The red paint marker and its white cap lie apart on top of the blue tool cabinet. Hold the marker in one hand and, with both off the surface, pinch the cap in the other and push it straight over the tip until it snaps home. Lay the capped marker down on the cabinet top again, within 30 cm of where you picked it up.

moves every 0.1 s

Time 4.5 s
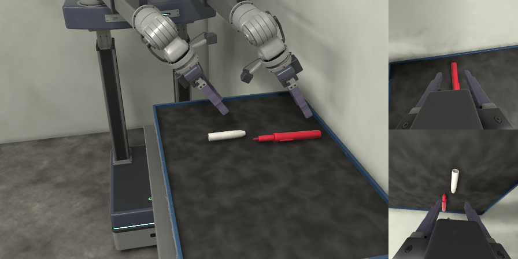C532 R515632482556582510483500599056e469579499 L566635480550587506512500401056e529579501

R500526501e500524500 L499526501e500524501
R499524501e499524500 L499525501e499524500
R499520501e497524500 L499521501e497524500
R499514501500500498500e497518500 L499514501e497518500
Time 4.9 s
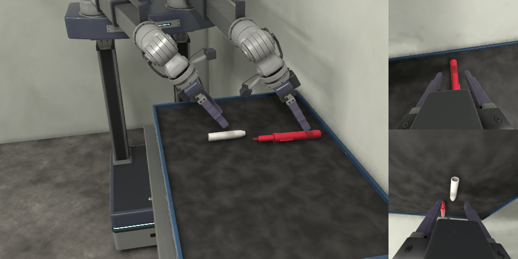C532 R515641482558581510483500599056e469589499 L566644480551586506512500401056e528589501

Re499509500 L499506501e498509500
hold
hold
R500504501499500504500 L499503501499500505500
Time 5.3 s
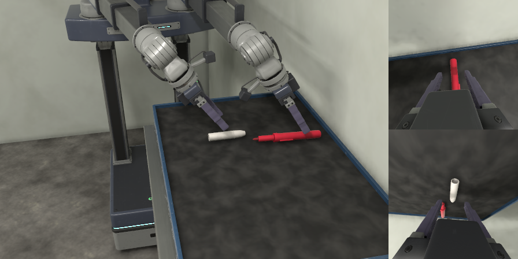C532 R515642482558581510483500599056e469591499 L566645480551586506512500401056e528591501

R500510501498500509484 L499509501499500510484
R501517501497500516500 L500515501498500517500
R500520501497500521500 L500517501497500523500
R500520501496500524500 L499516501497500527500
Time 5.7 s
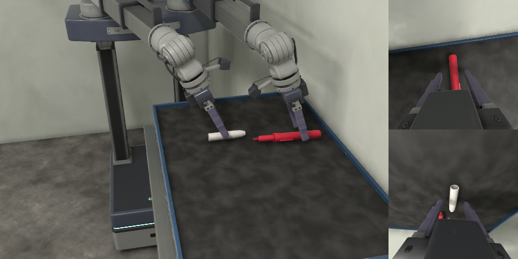C532 R515649482538592507483500599048e478591500 L566651480528596504512500401053e538591502

R499516501496500524500 L498511501497500526500
R499510501496500520500 L498505501497500521500
R499505500497500514460 L498501501498500516460
R498501501499500507500 L498499501499500509500
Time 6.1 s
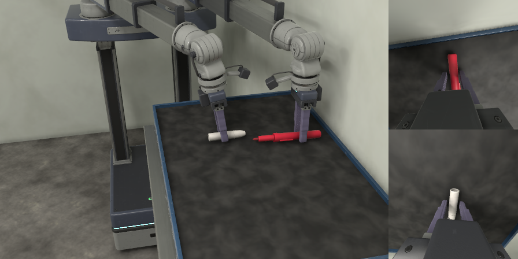C532 R515653482515599502483500599027e492591502 L565654480501600501512500401027e554591503

R499500501500500503500
R499499501
hold
hold
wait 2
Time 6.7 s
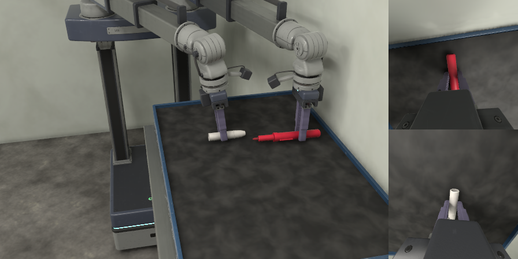C532 R515653482513599502483500599019e494591502 L565654480500600500512500401021e555591503

R500499501495500499500 L500499500495500499500
R500498500489500498500 L500498500489500499500
R500494500481500497500 L500494501481500498500
R500489500475500496500 L499488500474500497500
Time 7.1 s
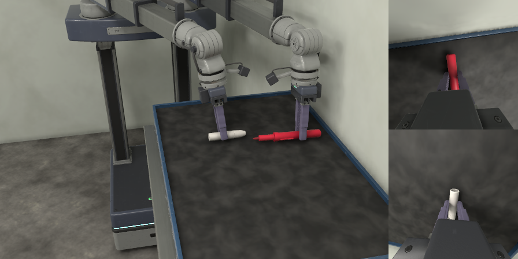C532 R515653481516598485483517597019e492591510 L566653480502598483512483402021e554591511

R500481501470499495500 L499480500469500496500
R499474503469496494500 L498473499468501496500
R501471509472489493500 L492470496471505497500
R502472516477481493500 L483471492476510499500
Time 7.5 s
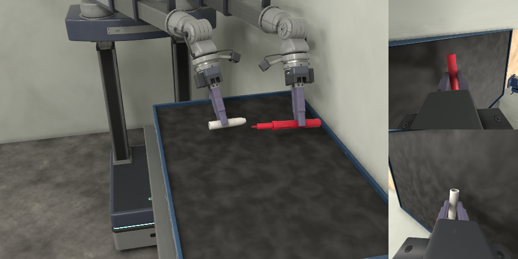C532 R516643484527583452478554581019e486591532 L563644479504584445506445417021e550591534

R503480524486471495500 L469479485484520500500
R503489530493463497500 L456488479492530500500
R504496532498457498500 L448495477497538500500
R504498533500454499500 L448498479499543500500
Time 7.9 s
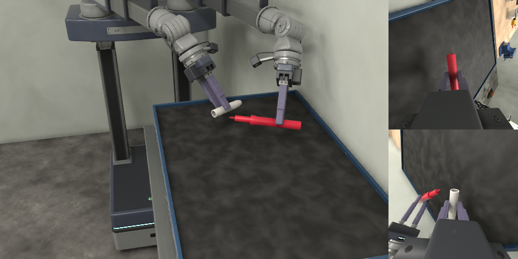C532 R517640495553577465445563555019e473591540 L547640471480577440474436427021e549591533

R503498533501452499500 L452498483500546500500
R501498532501451499500 L457498488500546500500
R500498529501452499500 L466498494500545500500
R499498527501454500500 L473498499500543500500
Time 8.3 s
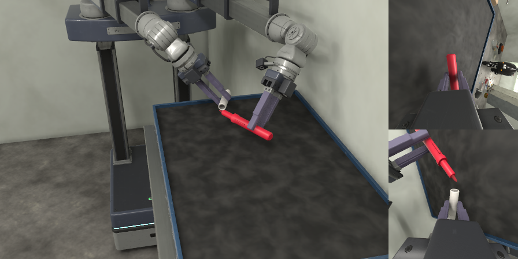C532 R518639507564577503424563511019e466591529 L531640466449577462436436457021e553591515

R498498520501460500500 L482498503500536500500
R497498513501467500500 L489498504500527500500
R498498505501478500500 L494498504500516500500
R500498500500487500500 L497498502500508500500
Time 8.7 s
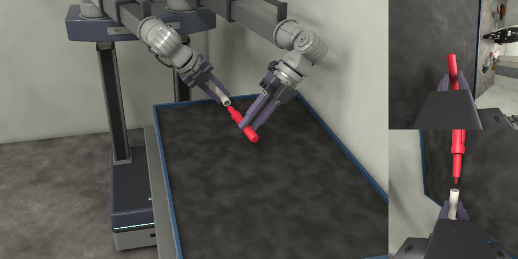C532 R517639511558576529426564480019e470591515 L527640467439577481426436481021e556591502

R501498496
R501498494
R501499495
R501499496
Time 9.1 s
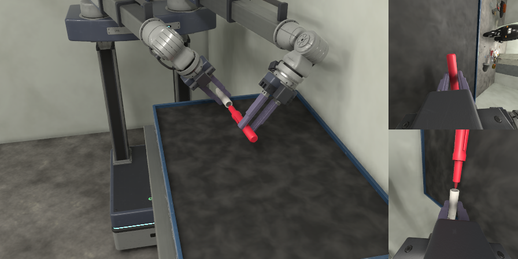C532 R518639509557576530426564479019e471591513 L527640467439577481426436481021e556591502

hold
hold
R499498501
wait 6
R499498502
hold
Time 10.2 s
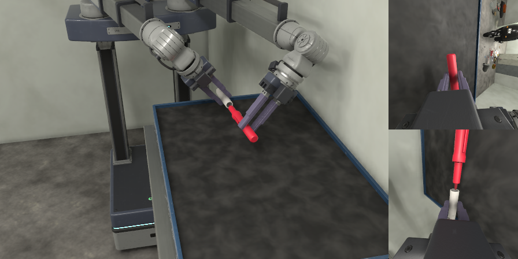C532 R518639508557576530426564479019e471591512 L527640467439577481426436481021e556591502

hold
R499498501
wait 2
R499498500
R499498498
R499498495
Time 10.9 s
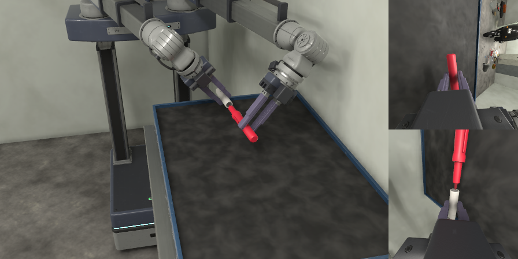C532 R518639508557576530426564479019e471591512 L527640467439577481426436481021e556591502

R500498493
R501498492
R501498492
R501498492
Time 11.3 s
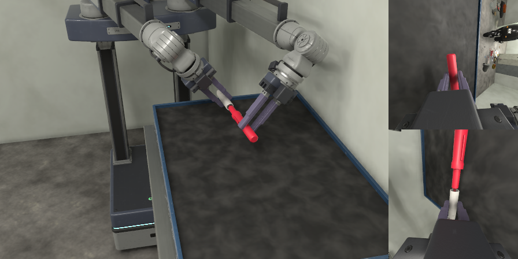C532 R518639505557576530426564479019e472591509 L527640467439577481426436481021e556591502

R501498493
R501498495
R500498497500500500500
R500498499
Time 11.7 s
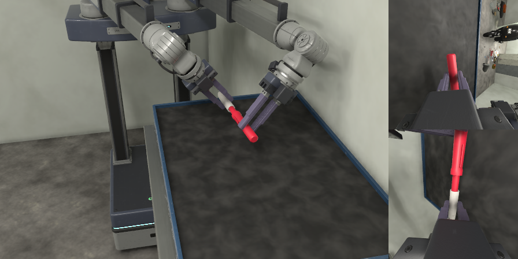C532 R519639502557576530426564479019e472591506 L527640467439577481426436481021e556591502

hold
hold
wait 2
R500498499
R500498497
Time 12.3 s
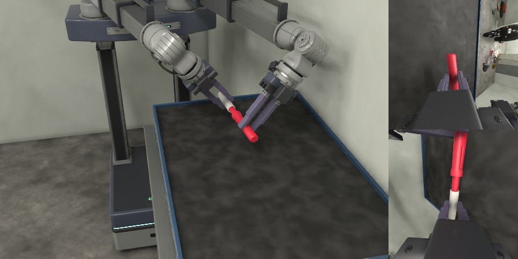C532 R519639502557576530426564479019e472591506 L527640467439577481426436481021e556591502

R501498494
R502498492
R503498489
R503498488
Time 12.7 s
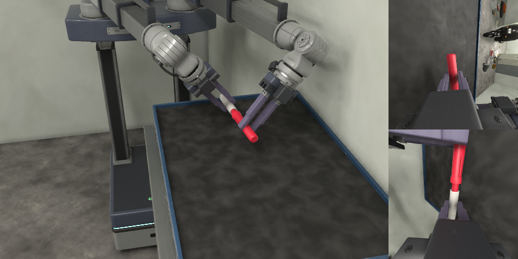C532 R520639498557576530426564479019e474591503 L527640467439577481426436481021e556591502

R502498487
R502498487
R503498488
R503498490
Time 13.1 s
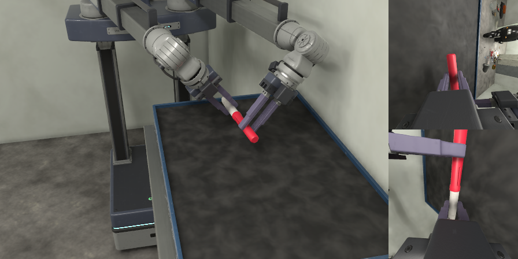C532 R521639493557576531426564479019e475591497 L528640466439577481426436480021e556591502

R503498491
R502498492
R501498493
hold
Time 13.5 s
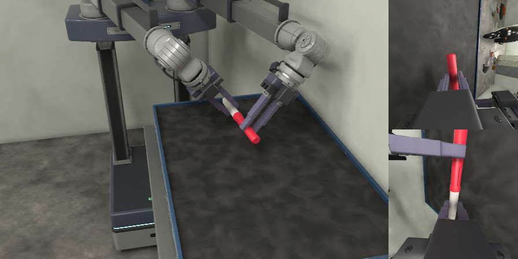C532 R522639492557576532426564479019e476591496 L528640465439577480426436480021e556591501

R500498496
R500498498
R499498501
R498498504
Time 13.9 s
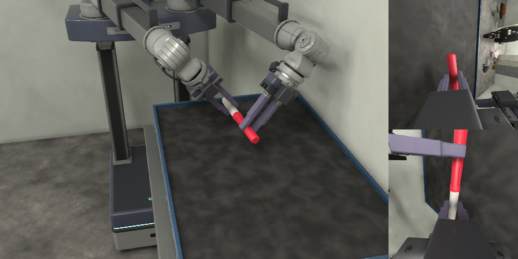C532 R521639493557576531426564479019e475591497 L528640466439577481426436480021e556591501

R498498505
R498498505
R498498504
hold
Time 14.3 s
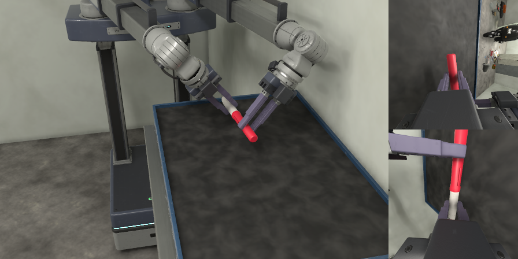C532 R521639494558576530426564480019e475591498 L527640467439577481426436481021e556591502

hold
hold
R499498502499500500526
hold
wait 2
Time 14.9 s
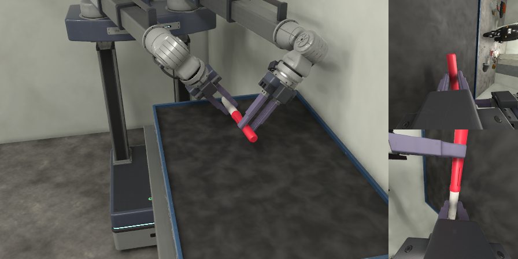C532 R521639494558576530426564479020e475591499 L527640467439577481426436481021e555591502

hold
hold
hold
hold
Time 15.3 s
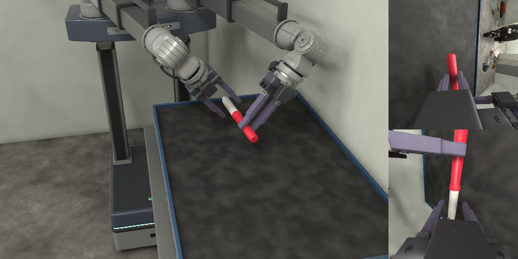C532 R521639495558576530426564479045e474591499 L527640467439577481426436481021e556591502

R498498504
R497498509
R495498517
R493498526
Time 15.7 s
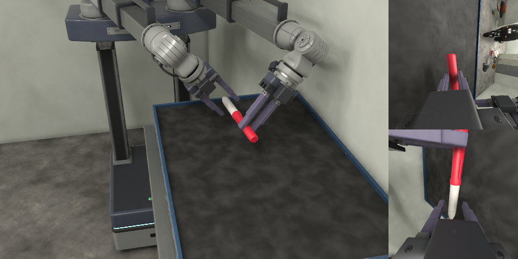C532 R520639499558576530426564479045e473591502 L527640467439577481426436481021e556591502

R491498531 L499500501501500498500
R490498533 L500504501501500496500
R491498530 L500511501503500491500
R493499524 L500519502505500484500
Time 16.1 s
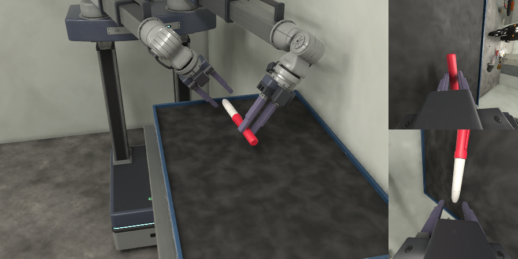C532 R516639511558576530426564479045e470591514 L527643467445582484421443479021e553591501

R495498515 L500524502507501477500
R497498507 L500525501508501473500
L501521501508501471500
L501515501508500472500
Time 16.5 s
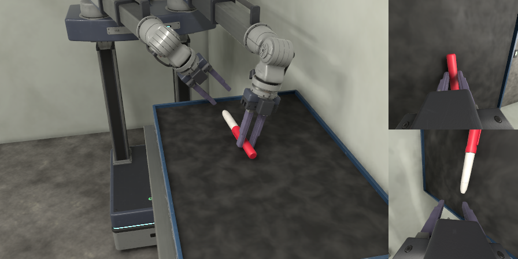C532 R516639513558576530426564479045e469591518 L528652467478597494406477476021e537591496

L501508501507500476500
L500502501505500482500
L500500501503500489524
hold
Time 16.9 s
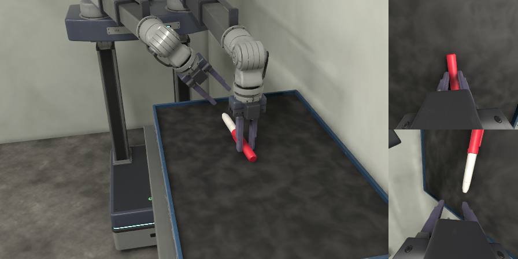C532 R516639513558576530426564479045e469591518 L528654467500600500403500475021e523591492

R500499501 L500499501
hold
hold
hold
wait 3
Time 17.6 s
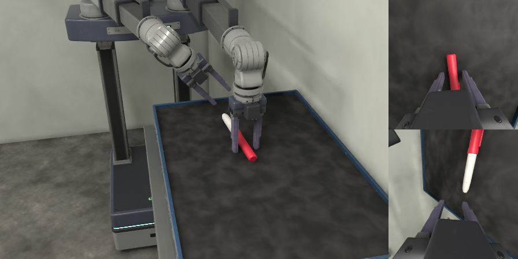C532 R516639513557576530426564479045e469591518 L528654467500600500403500475045e523591492

R499498501 L499498501
R499494501e500496499 L499494501e500496500
R499486501e500488499 L499486501e500488500
R500477501e500480498 L499477501e500480500
R500470501e499476498 L500470501e500476499
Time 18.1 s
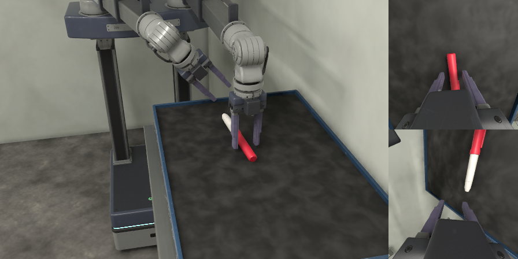C532 R516635513558576530426564479045e469587518 L528650467500600500403500475045e523587492

R500467501e497475497 L500467501e500475499
R499468501e497476497 L500468501e500476499
R499469501e499476498 L499467501e500476500
R499473501e501476499 L499470501e500476500
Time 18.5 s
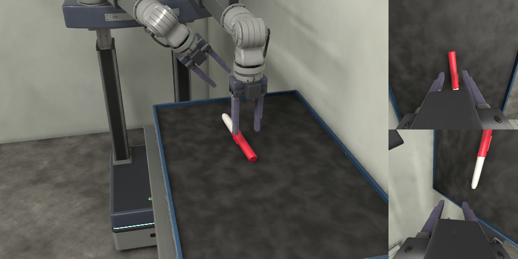C532 R516624513559575530427566480045e468577517 L528640467500600500403500475045e523577492

R500479501e503478500 L499476501e500478500
hold
hold
hold
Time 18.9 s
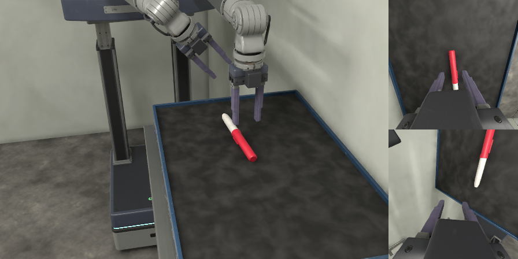C532 R516619513558576530426564479045e469571518 L528634467500600500403500475045e523571492

hold
R499498501
L500498501
hold
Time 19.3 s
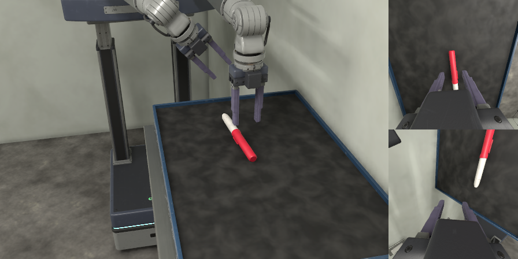C532 R516619513558576530426564479045e469571518 L528634467500600500403500475045e523571492

hold
hold
hold
hold
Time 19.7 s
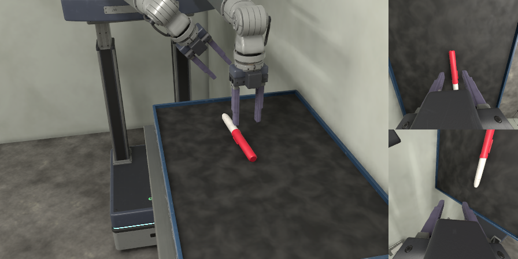C532 R516619513558576530426564479045e469571518 L528634467500600500403500475045e523571492

done
